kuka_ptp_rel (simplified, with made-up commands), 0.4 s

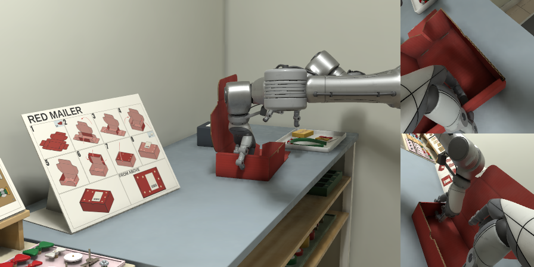R joints 54 58 -50 143 43 -73 57, 539 -93 913, 19 13 -97, 80 56 22, 70, tips 9 -9 133, 17 108 135, 6 47 85, -11 43 73. L joints 83 43 -80 99 94 -71 -22, 622 88 788, 2 44 -90, 6 90 44, 2, tips 17 -36 121, 20 -59 119, 7 -48 68, -11 -47 60. Torso joints 570. Camera 222 1728 1259, 30 -93 -21, -95 -31 0

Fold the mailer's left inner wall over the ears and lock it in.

R: PTP_REL {A1 3.67, A2 -12.77, A3 -7.51, A4 0.12, A5 -12.00, A6 -16.41, A7 13.13}
R: GRIP(62.0)
R: SET_thumb({thumb_x 1.1, thumb_y 6.5, thumb_z 1.0})
R: SET_index({index_x -0.9, index_y -6.0, index_z 1.5})
R: SET_middle({middle_x -0.1, middle_y 1.6, middle_z -3.1})
L: GRIP(0.0)
